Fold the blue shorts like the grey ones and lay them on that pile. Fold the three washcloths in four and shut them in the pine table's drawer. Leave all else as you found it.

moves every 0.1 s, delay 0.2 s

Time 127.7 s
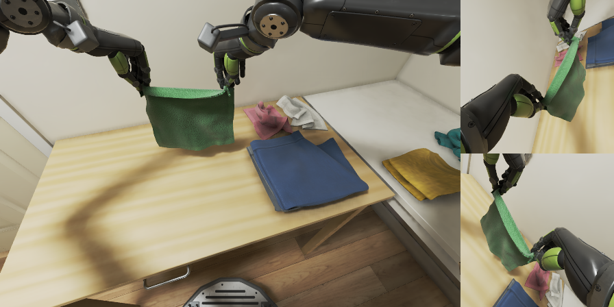C549 R497561358500599516447486583000t515553619i523560627m504548622r488548622l472550609e583519300 L444560357500599517443513419000t515460625i522445626m503452626r487453622l472451609e379540281 E500549

B451526526
B447529529
R502501501 B444530531
B441531532
B442530532
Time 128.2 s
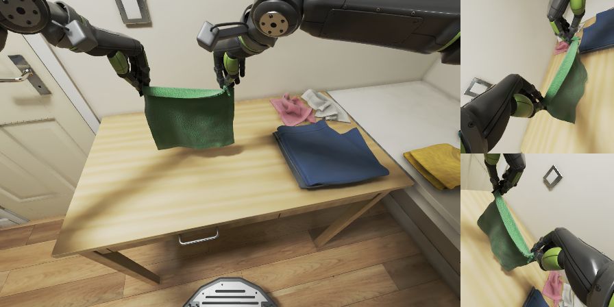C549 R497560358500599516446486583000t515553619i523560627m504548622r488548622l472550609e585518303 L444559357500598517443514419000t515460625i522445626m503452626r487453622l472451609e381540285 E500549

B444529530
B449527528
B454525525
B462521521
B470516516
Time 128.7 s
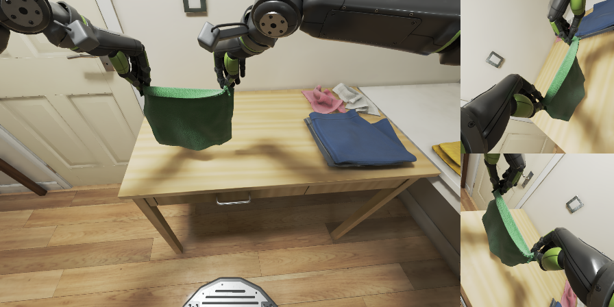C549 R498560358501599517446486583000t515553619i523560627m504548622r488548622l472550609e585519304 L445559358500598518443515419000t515460625i522445626m503452626r487453622l472451609e382540285 E500549

B479511512
B489506506
hold
hold
hold
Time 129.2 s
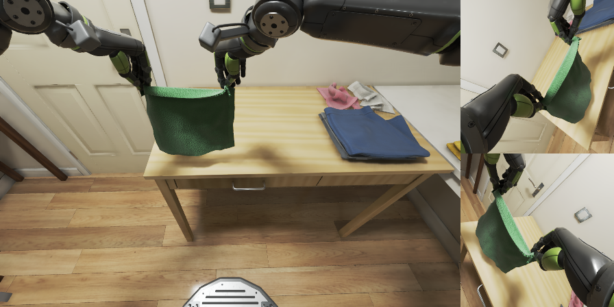C549 R498560359501599517446486583000t515553619i523560627m504548622r488548622l472550609e584519303 L445559358500598518443515419000t515460625i522445626m503452626r487453622l472451609e380540283 E500549

hold
hold
hold
hold
hold
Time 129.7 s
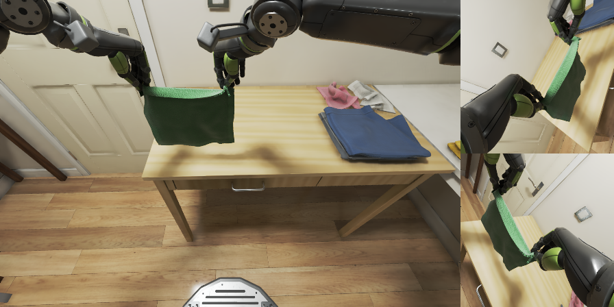C549 R498560358500599516446486583000t515553619i523560627m504548622r488548622l472550609e583519301 L444559358500599517443514419000t515460625i522445626m503452626r487453622l472451609e379540281 E500549

hold
R501499499 L501499499
hold
hold
hold
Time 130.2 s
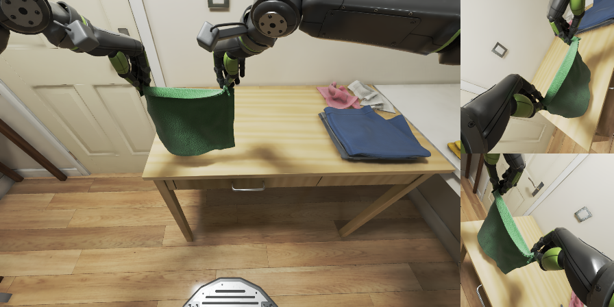C549 R497560358500599516447487583000t515553619i523560627m504548622r488548622l472550609e582519301 L444559358500599517443514419000t515460625i522445626m503452626r487453622l472451609e379540281 E500549

hold
hold
hold
hold
hold
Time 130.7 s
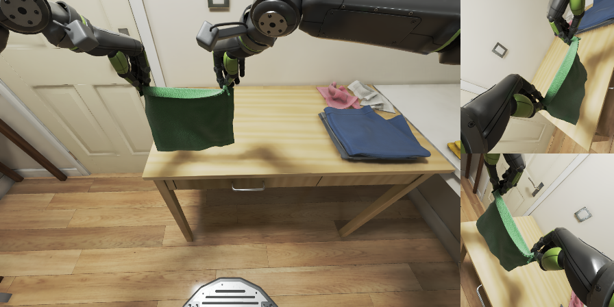C549 R497560358501599516446487583000t515553619i523560627m504548622r488548622l472550609e582519301 L444559358500599517443514419000t515460625i522445626m503452626r487453622l472451609e379540281 E500549

hold
hold
hold
R502506498 L501505498
R501513496 L501512496
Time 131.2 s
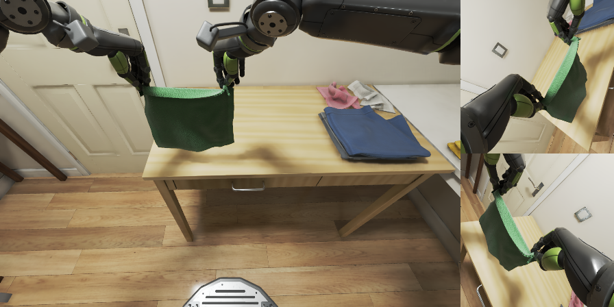C549 R497560358501599516446487583000t515553619i523560627m504548622r488548622l472550609e582519301 L444559358500599517443514419000t515460625i522445626m503452626r487453622l472451609e379540281 E500549

R501519496500500501500 L501519496
R501522496 L501523496
R501523497 L501523497500499500500
R501521498 L501521498
R501519502 L501519502499500500500
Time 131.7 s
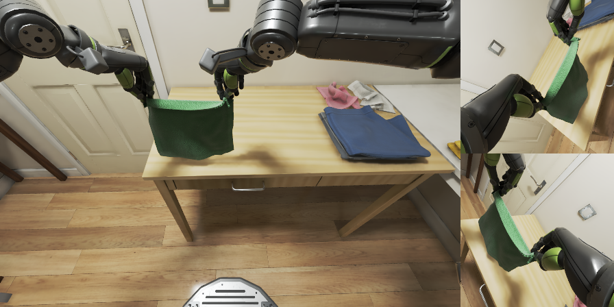C549 R497569357500599516446486583000t515553619i523560627m504548622r488548622l472550609e583522303 L445568356500599517443514419000t515460625i522445626m503452626r487453622l472451609e377543279 E500549

R501516506498499500500e498507504 L501517506498500500500
R501515513497499500500 L501515513497500500500
R501514519497500500500 L501514518496500500500
R501514521497500500500 L501514520497500500500
R501514520497500500500 L500513520498500500500
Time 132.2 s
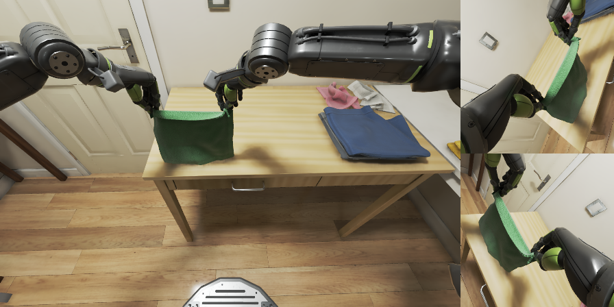C549 R497578361500599513446489583000t515553619i523560627m504548622r488548622l472550609e583527305 L445578360500599514444511418000t515460625i522445626m503452626r487453622l472451609e378547281 E500549

R501514518 L500513518498500501500
R501514516 L501514516e509502511
R502515516499501500500 L501515516499500500500
R501515516 L500514516
R501515516499500501500e490511506 L500515516499500500500
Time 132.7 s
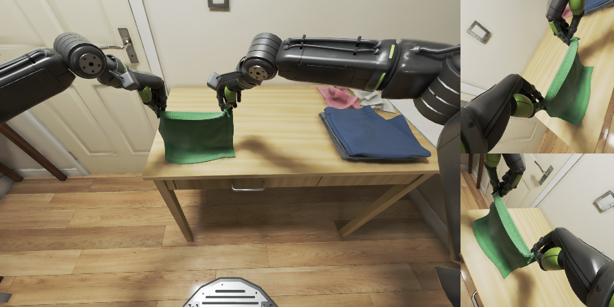C549 R497587371500600509446492584000t515553619i523560627m504548622r488548622l472550609e578533309 L445586371500600509443507418000t515460625i522446626m503452626r487453622l472451609e383549288 E500549

R501516516e490510505 L500515516
R501515516500500500500 L501515515
R501515515 L501515515499500500500
R501514515500500500500 L501514516
R502515516 L501515515
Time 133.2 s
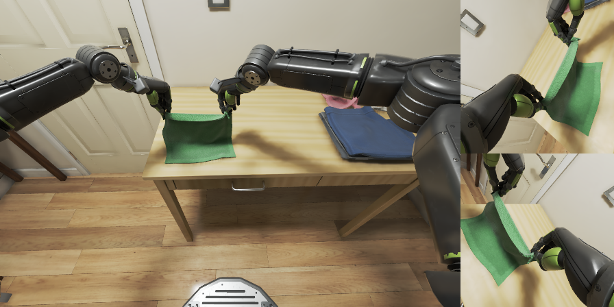C549 R497597381500600507446494584000t515553619i523560627m504548622r488548622l472550609e572540312 L444596381500600507443505418000t515460625i522446626m503452626r487453622l472451609e390553295 E500549

R501515516 L500515515
R501515515 L500515515
R501514514 L501513514
R501512513 L501511513
R501508509 L500508510
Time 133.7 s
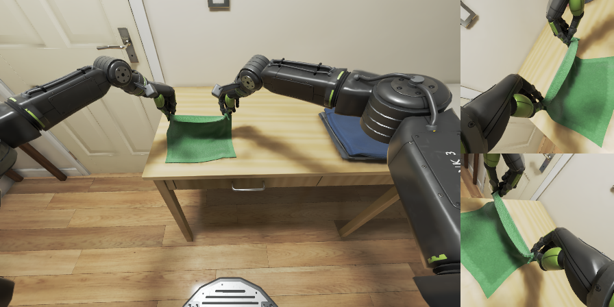C549 R497605390500600506446495584000t515553619i523560627m504548622r488548622l472550609e565548314 L444605389500600506443505418000t515460625i522446626m503452626r487453622l472451609e396557300 E500549

R502506506 L501506506
L501502502
hold
hold
R501499499
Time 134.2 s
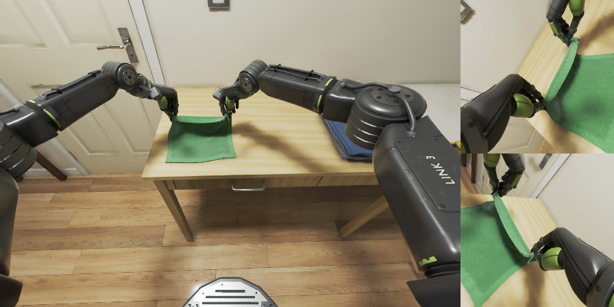C549 R497609394499600506446494584000t515553619i523560627m504548622r488548622l472550609e562551315 L444608393500600506443505418000t515460625i522446626m503452626r487453622l472451609e399559302 E500549

R501499499
hold
hold
R502500495501500500500 L501501494501499500500
R502503490502500500500 L501503489502499500500e490499492
R502505486503500500500 L501505484503500501500e487500490
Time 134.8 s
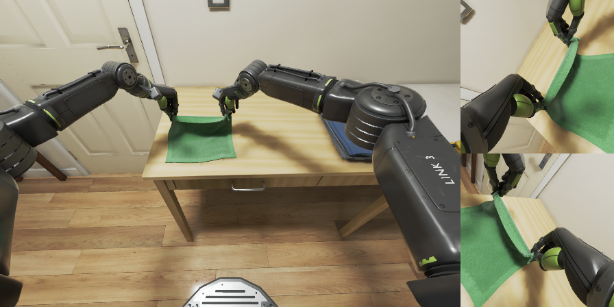C549 R497609394499600507446494584000t515553619i523560627m504548622r488548622l472550609e562552315 L444608393500600507443506418000t515460625i522446626m503452626r487453622l472451609e399559302 E500549

R502507483504500500500 L501506481504500501500e485502488
R502509482504500500500 L501510480504500500500e484503486
R502510482504500500500 L501510481504500500500
R502511483503500500500e509500498 L501511481504500500500
R503512484503500500500 L501512482504500500500
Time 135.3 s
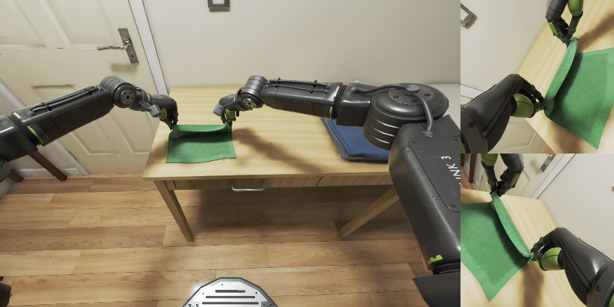C549 R497613387500599513446489584000t515553619i523560627m504548622r488548622l472550609e569550314 L445613385500599513444511418000t515460625i522445626m503452626r487453622l472451609e392560296 E500549

R502512485504500500500 L502512482504500500500
R503514485504500500500 L502513483504500500500
R503514485504500500500 L501514483504500500500
R502514485504500500500 L501514483504500500500
R502514486504500500500 L501513484503500500500
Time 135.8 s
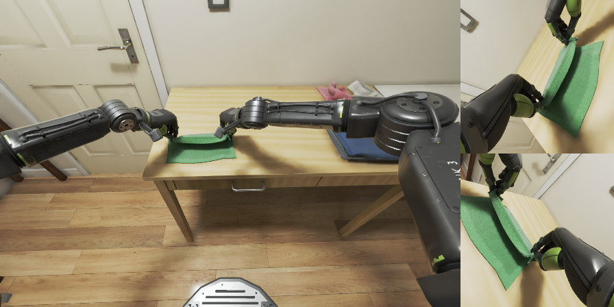C549 R498622378500598521446482582000t515553619i523560627m504548622r488548622l472550609e575555312 L445621375499598522444518419000t515460625i522445626m503452626r487453622l472451609e384564288 E500549

R502514487503500500500 L501514485503500500500
R502514488502500500500e503511498 L502514487503500501500
R502513490502500500500 L501512488
R502510492 L501509491501500500500
R501507494 L501506493
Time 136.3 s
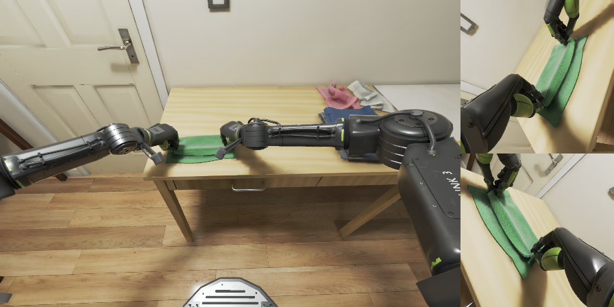C549 R498629373499596527446477581000t515553619i523560627m504548622r488548622l472550609e578561311 L446628369499596527444522420000t515460625i522445626m503452626r487453622l472451609e381568284 E500549

R501503496 L500503496501500500500
hold
R502499499
L501499499
R502498500501500500500
R502496499 L501495499
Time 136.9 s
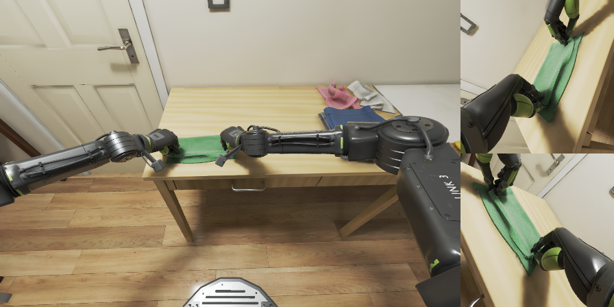C549 R498631371499596527446477581000t515553619i523560627m504548622r488548622l472550609e579564311 L446631367499596528444523420000t515459625i522445626m503452626r487453622l472451609e381571281 E500549

R502492499502500499500 L501491498501501500500
R502490499503500499500 L501489497502501500500
R501490497503500500500 L500489496502500500500
R501494494503500500500 L500493493503500500500
R502497492504500500500 L501497489504500500500
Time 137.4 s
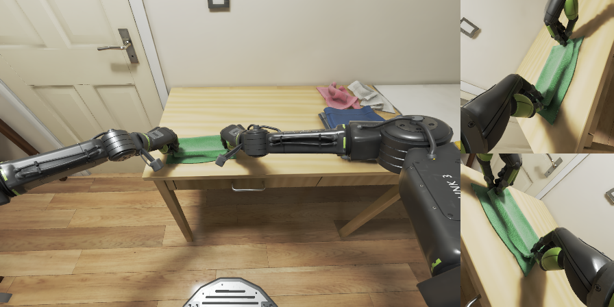C549 R498629371500595530446474580000t515553619i523560627m504548622r488548622l472550609e580563310 L446628366500595530443524421000t515459625i522445626m503452626r487453622l472451609e380570281 E500549

R502500489505500500500 L501499487505500500500
R502500490505500500500e504504498 L500499487505500500500
R501501495e500501500 L500501493
R501503500 L500504499
R501506504 L500506504
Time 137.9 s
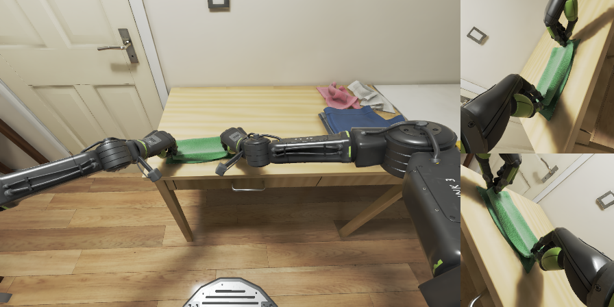C549 R498628367500593538446468578000t515553619i523560627m504548622r488548622l472550609e582565309 L446627361500593537444530423000t515459625i522445626m503452626r487453622l472451609e377572276 E500549

R502507505 L501508506
R502506505 L501507506
R501504505 L500506505
R501502503
L499502501
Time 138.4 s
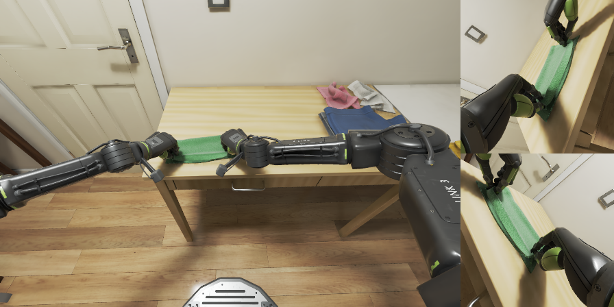C549 R498631369500593538446468578000t515553619i523560627m504548622r488548622l472550609e581567309 L446630364500593537444530423000t515459625i522445626m503452626r487453622l472451609e378574277 E500549

hold
hold
R502500500498500500500t504519489i496475489 L499502499498501500500t505463481
R502499499495499500500t502507496i497484493m500504501r499507501l499506501 L499502499495501500500t503476488i498513494m501502496r500493501l498494502
R502499499494499500500t501484504i498502498m500512502r499517501l498515501 L498502498494501500500t501502498i499494499m501490499r499484501l498482502e501488507
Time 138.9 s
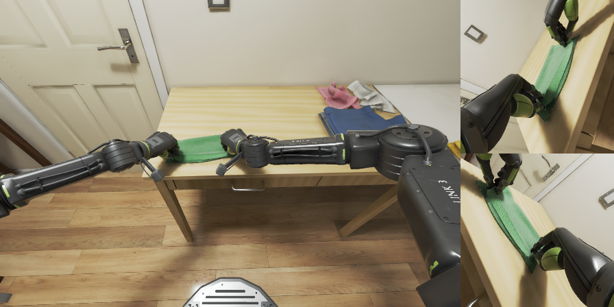C549 R498631370500593537446468578000t515553619i523560627m504548622r488548622l472550609e581567310 L446631365500593537443530423000t515459625i522445626m503452626r487453622l472451609e379574278 E500549

R503499499494499500500t500469505i498513498m500522503r500521501l499522500 L498502498494501500500t500521500i499482499m500475500r500475500l500476501
R502499499494499501500t501466506i498515498m499519503r501521500l501520499 L498502498493501500500t499526501i499481499m501476501r500482500l501482499
R501498499494499501500t500469502i498515499m500515501r501512499 L500501498493501500500t498526500i499485498m501480499r501492499l501492499
R502500498494499500500t499478500i499506500m500509500r500506499l501506499 L500500498494501500500t499520499i499495499m500493499r501494499l501494499
R502500498493499500500t498481500i500501501 L499501498494501500500t499517500m500499500
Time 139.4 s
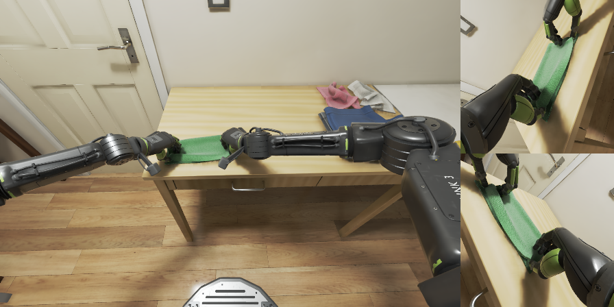C549 R499631369498596527445477580028t516527623i521573625m503568625r488573623l472574610e581563310 L445631364502597526442522422032t516474624i521426626m504427626r487429622l471427610e379569280 E500549

R502500498493499501500 L499502498494501500500t499513500i500502501
R502500499494499501500t498496500i500499500 L498502499494501500500
R502498499495499501500t500508501i500499500 L498502498494501499500t499506501m500501500
R501498498494499501500t500511501 L498502498494501499500t499503501
R502499499494499501500 L499502498494501500500t500503501i500502500m500501500r500504500l500503500
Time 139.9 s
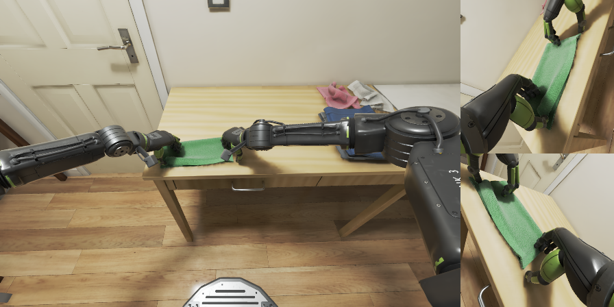C549 R500632368497599515443486581053t515507624i521576625m504576625r487576622l472578609e580559311 L444632363503599515441514421050t515489623i521424625m504424625r488424621l472423609e380565283 E500549

R501499499495499500500t500505500e495489502 L500502498494501500500t501485500i500510499m500505499r500507500l500506500
R501499499497499500500 Lt503472496i500516497m500509498r500507500l500506500
L500501498499501499500t503473495i500514497m500509498r500505500l501505500
Lt501486497i500509498m500508499r500507500l501507500
Lt500500501i500504500m500506500r500508500l500509500
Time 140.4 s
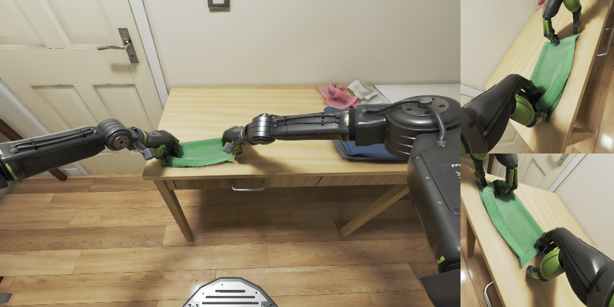C549 R500632368496600506442493581043t515518624i521576626m504576625r487576622l472578609e578554312 L444632362503600506440507421021t516470622i521437624m504431624r488431621l472428609e381563285 E500549

Lt499506502i500501501m500504501r500507500l500508500
L501499499t499506502m500503501r500506500l500506500
Lt499506502r500505500l500504500
R501493499 L501493499500500501500i500500501m500502500
R500484498500500499500 L501484499500500502500t499504501m500502500r500503500l500502500
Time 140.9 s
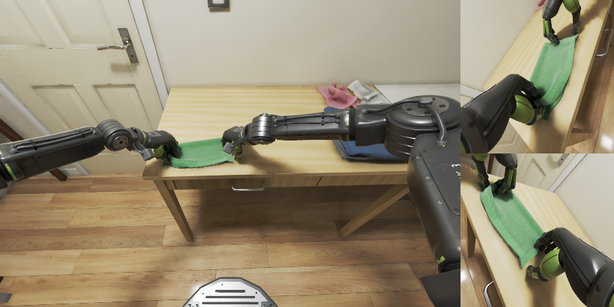C549 R500632368496600506442493581043t515518624i521576626m504576625r487576622l472578609e578554311 L444632362504600506439507421014t516468622i521441624m504437625r488441622l472440610e381563285 E500549

R500474498500500498500 L501474499501499503500i500501501m500502500r500502500l500502500e499486501
R501468498501500497500 L502466499501500503500m500502500r500502500l500502500
R504466499 L501464499501500502500r500502500l500502500
R509469499 L499468498501501501500i500501500
R516471500 L496470498500501501500m500501500l500501500
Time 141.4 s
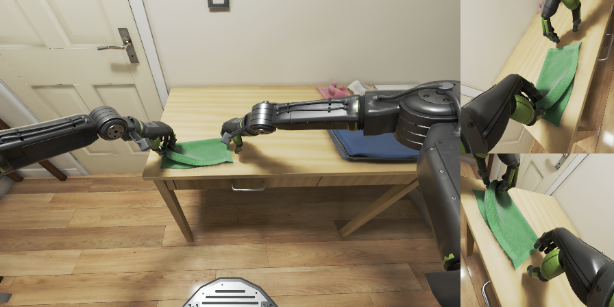C549 R500621367499600507442494581042t515518624i521576626m504576625r487576622l472578609e579548311 L444621362500600507439506421016t515472624i521441625m504440625r488445622l472443610e380559284 E500549

R522473500e515481491 L493472497t500503501i500490500m500490501r500488500l500490500
R529475500e520483488 L491474497500501500500t500510501i500483500m500486500r500481500l500480500
R527481500 L491481497m500486500r500485500l500482500
R514491499 L496491498t500506500r500490500l500488499
Lr500494500l501495499
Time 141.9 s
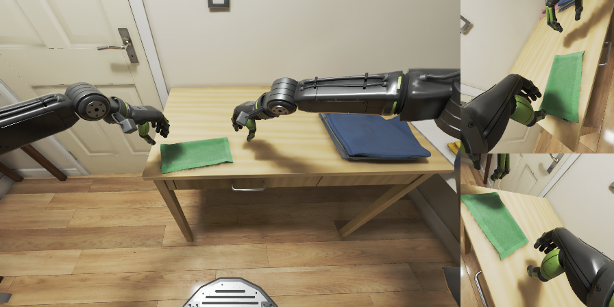C549 R511606368500600507442494581042t515518624i521576626m504576625r487576622l472578609e587538306 L440606361500600507438506422033t515478625i521429625m504430625r488432622l472430610e378553281 E500549

hold
R500499499
B502497500
L501498498 B505491500
B509483500
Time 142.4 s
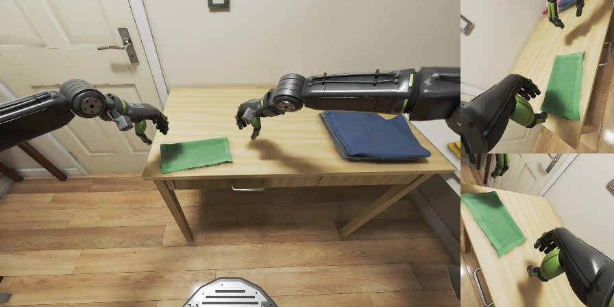C549 R513605368500600507442494581042t515518624i521576626m504576625r487576622l472578609e590537305 L439605361500600507438505422042t515482624i521425625m504425625r488424622l473422609e377553280 E500549

B512476501
B516469501
B520462501
B523456500
B526452501
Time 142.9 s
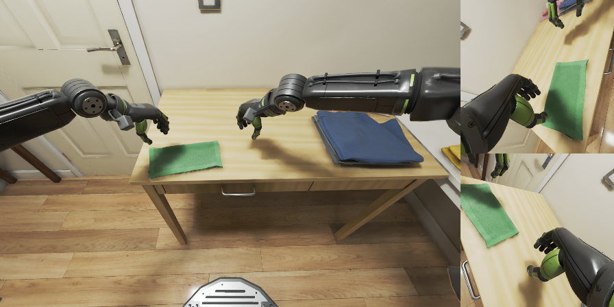C549 R514605368500600507442494581042t515518624i521576626m504576625r487576622l472578609e589537304 L440605362500600507438506422042t515482624i521425625m504425625r488424622l473422609e376553280 E500549

B528448501
B530443501
B531441501
B532439501
B533438501
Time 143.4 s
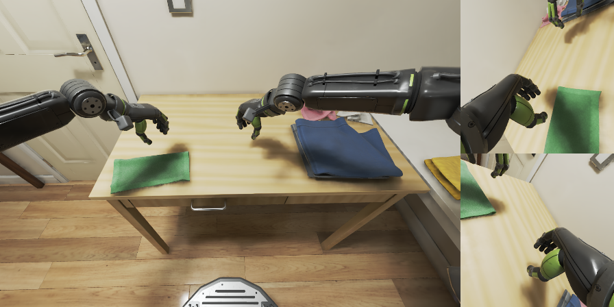C549 R513605368500600507442494581042t515518624i521576626m504576625r487576622l472578609e587537303 L440605361500600507438506422042t515482624i521425625m504425625r488424622l473422609e375553279 E500549

B533438501
B532439501
B531441501
B530444501
B528447501
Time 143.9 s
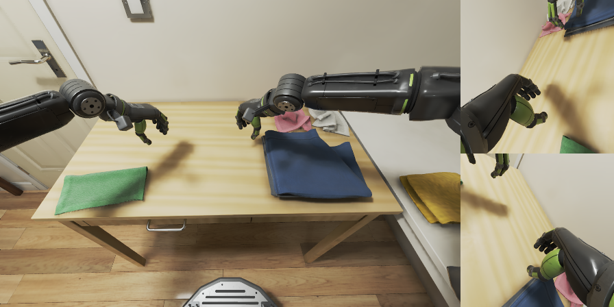C549 R513605368500600507442494581042t515518624i521576626m504576625r487576622l472578609e586537303 L439605361500600507438505422042t515482624i521425625m504425625r488424622l473422609e374553278 E500549

R500499499 B526451501
B523457501
B520463501
B516470501
B512476501
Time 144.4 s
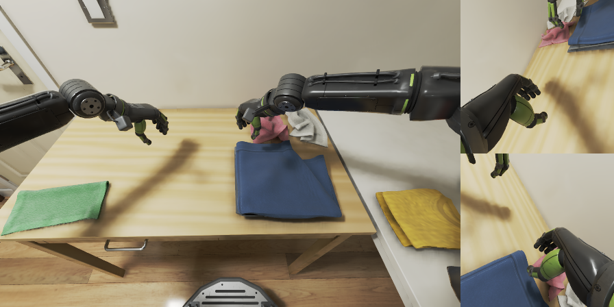C549 R513605367499600507442494581042t515518624i521576626m504576625r487576622l472578609e587537303 L439605361499600507438505422042t515482624i521425625m504425625r488424622l473422609e374553278 E500549

B508483500
B505491500
hold
hold
hold
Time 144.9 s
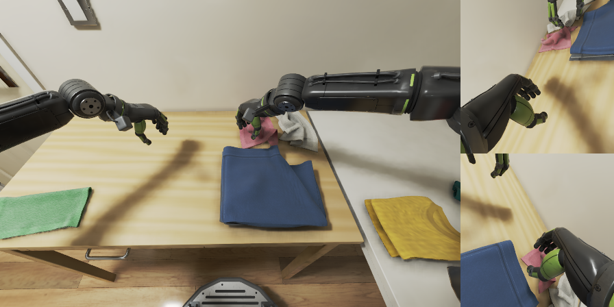C549 R513605367499600507442494581042t515518624i521576626m504576625r487576622l472578609e589537304 L439605361499600507438505422042t515482624i521425625m504425625r488424622l473422609e376553279 E500549

hold
hold
hold
hold
hold
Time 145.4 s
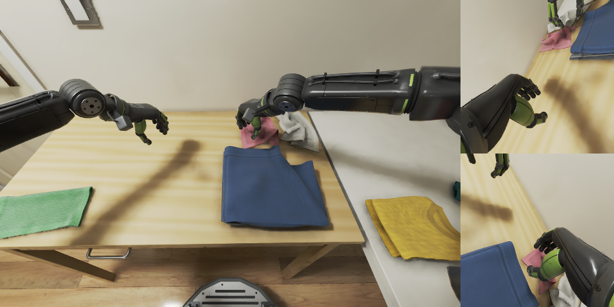C549 R513605368500600507442494581042t515518624i521576626m504576625r487576622l472578609e590537305 L439605361500600507438505422042t515482624i521425625m504425625r488424622l473422609e377553280 E500549

hold
R505498499 L510499501500501500500t500501500i500499500m500499500r500499500l500499500
R511497499500499500500 L522499503500502500500
R517496500499498500500 L532499506499504500500
R520496500499497500500 L538499507499505501500
R522496500499497500500 L541500507499505501500
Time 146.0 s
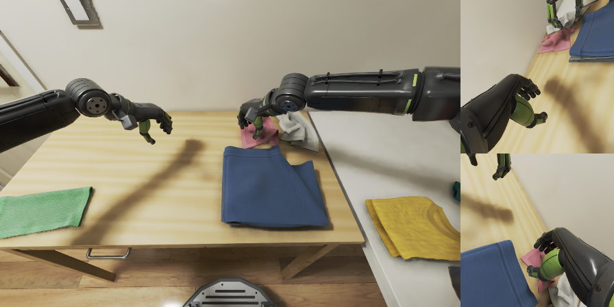C549 R515605368500600507441494581042t515518624i521576626m504576625r487576622l472578609e592537304 L444605362500600507437505423043t515482624i521424625m504424625r488423622l473421609e379553283 E500549

R523496499499497500500 L540501507499505500500e524499526
R523496499499498500500 L538501507499505500500e525499525
R523495500499498500500 L537501508499504500500e526500524
R524496500499497500500 L537502508499504500500e527502522
R524496500499497500500 L536502507499505500500e529502521
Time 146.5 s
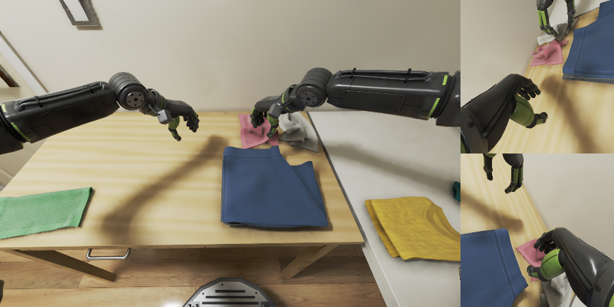C549 R526604368499600505437496578042t515518624i521576626m504576625r487576622l472578609e599538299 L464606366500600504430503429044t515482624i521424625m504424625r488423622l473421609e391553296 E500549

R524497500499497499500 L535502507499505500500
R525496501499498499500 L534503508499505500500
R525496501499498500500 L534503508499505500500
R525496501499497500500 L533503508500505500500
R525496501499497500500e507503494 L532504507500505500500
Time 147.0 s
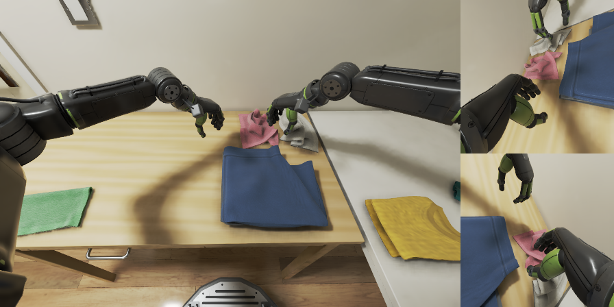C549 R541601368500600502433498574042t515518624i521576626m504576625r487576622l472578609e607542293 L485608372500600501423500436044t515482624i521424625m504424625r488423622l473421609e410555309 E500549

R526497500499498500500 L532505507499504499500
R526496501499497499500 L531507508500504499500
R527497501499497499500 L530511508501503499500
R527497502500496500500 L528516507501503499500e532510505
R528497502500496500500 L526519507501503499500
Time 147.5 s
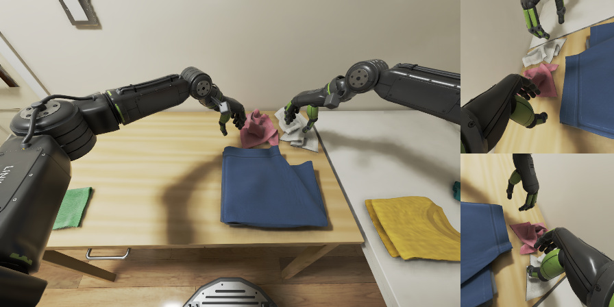C549 R554600369500600500429500571042t515518624i521575626m504576625r487576622l472578609e611543289 L501611376500600500418500442044t515482624i521424625m504424625r488423622l473421609e424558313 E500549

R526497503500497500500 L524521507502503498500
R524497503500498500500 L521521506
R518498501500498499500e501500498 L516517504501501499500
R512497500500498499500 L511511502501501499500
R506497500 L505505501
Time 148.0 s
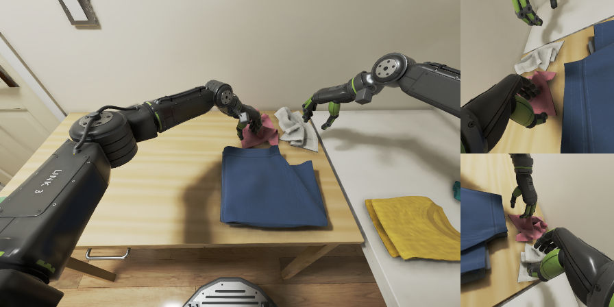C549 R568599371499600500425500566042t515518624i521575626m504576625r487576622l472578609e613547286 L515622380502600501416502446044t515482624i521424625m504424625r488423622l473421609e441565315 E500549

hold
hold
hold
hold
R499499499
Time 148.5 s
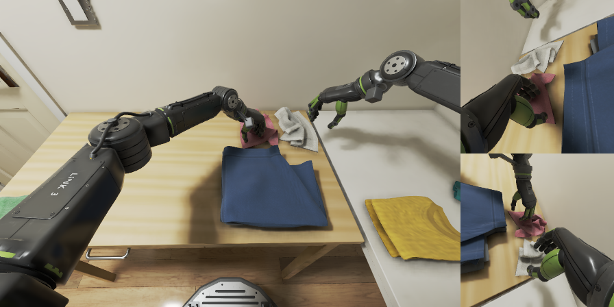C549 R572599371500600500424500565042t515518624i521575626m504576625r487576622l472578609e614546286 L519625382503600502415503447044t515482624i521424625m504424625r488423622l473421609e445568314 E500549

R498499499 L498498498
R497499499 L497498498
hold
hold
hold
L499501499
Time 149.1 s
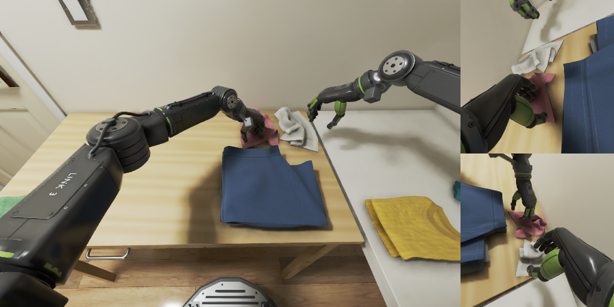C549 R572599371500600500424500565042t515518624i521575626m504576625r487576622l472578609e613546286 L518625381503600502415503447044t515482624i521424625m504424625r488423622l473421609e445567314 E500549

L499504499500501500500
L499507498
L499509498
L499508498
L499507498
L498506498
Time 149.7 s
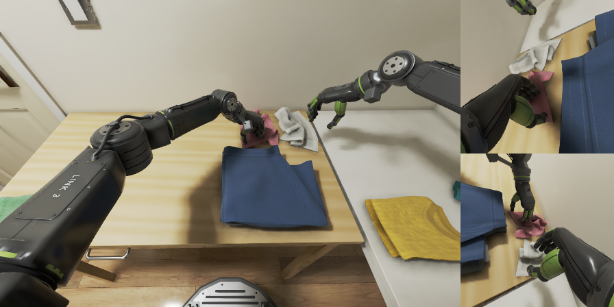C549 R572599371500600500424500565042t515518624i521575626m504576625r487576622l472578609e613546286 L518629381503600502415503448044t515482624i521424625m504424625r488423622l473421609e446569314 E500549

L499503498
L499501499
hold
hold
L499498498
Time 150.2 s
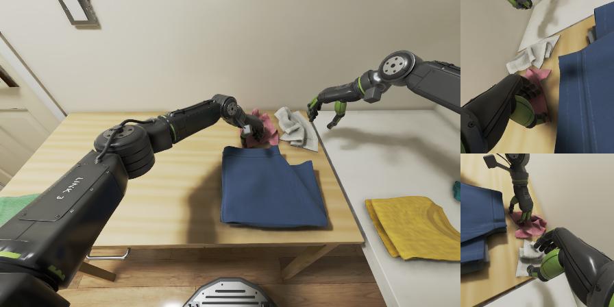C549 R572599371500600500424500565042t515518624i521575626m504576625r487576622l472578609e613546286 L518632381503600502415503448044t515482624i521424625m504424625r488423622l473421609e446571313 E500549

hold
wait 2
L499500499
L499502499
L499503498
L499503498
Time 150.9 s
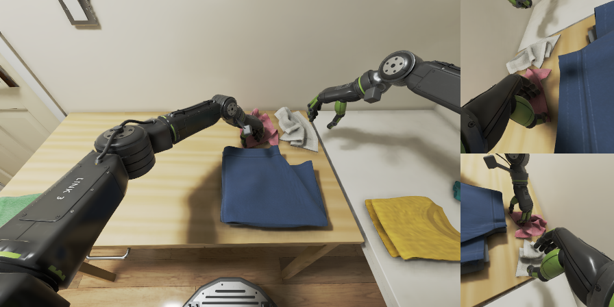C549 R572599371500600500424500565042t515518624i521575626m504576625r487576622l472578609e613546286 L518632381503600502415503448044t515482624i521424625m504424625r488423622l473421609e446571313 E500549

hold
L499503498
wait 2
Lt501500500
hold
Li501499500
L499503498
Lt501495500i500505500m500505500r500506500l500506500
